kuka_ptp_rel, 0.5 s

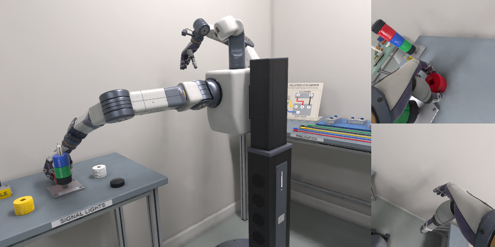R joints 131 27 -79 105 -83 101 -101, 430 -40 1260, 0 0 -100, 100 0 0, 96, tips 15 -12 123, 21 106 124, 4 106 125, -13 107 122, -28 104 102. L joints 60 93 -80 90 53 -55 76, 436 690 849, 0 0 -100, -48 -88 0, 52, tips 15 -11 124, 24 -78 126, 6 -79 126, -10 -40 66, -21 -39 59. Torso joints 648. Base. Camera -720 919 1261, 77 -61 -21, -63 -77 -6

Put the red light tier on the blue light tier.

R: PTP_REL {A1 0.02, A2 0.07, A3 0.03, A4 0.08, A5 0.03, A6 0.01, A7 0.03}
L: PTP_REL {A1 0.77, A2 0.66, A3 1.25, A4 0.66, A5 0.82, A6 -1.76, A7 -1.21}
L: GRIP(34.3)
L: SET_thumb({thumb_x 0.9, thumb_y -24.7, thumb_z -3.9})
L: SET_index({index_x -1.4, index_y 8.7, index_z -2.1})
L: SET_middle({middle_x 0.0, middle_y 13.2, middle_z -3.1})
L: SET_ring({ring_x 0.1, ring_y -0.4, ring_z -4.3})
L: SET_little({little_x 0.7, little_y -0.1, little_z -3.1})
